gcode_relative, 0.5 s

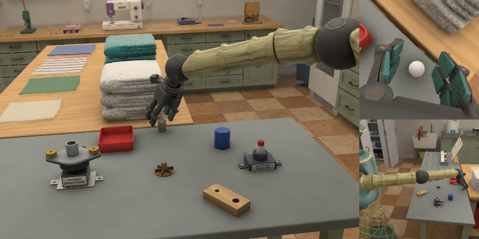R 1107 35 56, 51 14 -85, 24 -97 -1, 62. Base. Camera -74 411 563, 86 -33 -39, -37 -93 -3

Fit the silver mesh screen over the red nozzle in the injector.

G91 G1 X0.0 Y0.0 Z-11.9
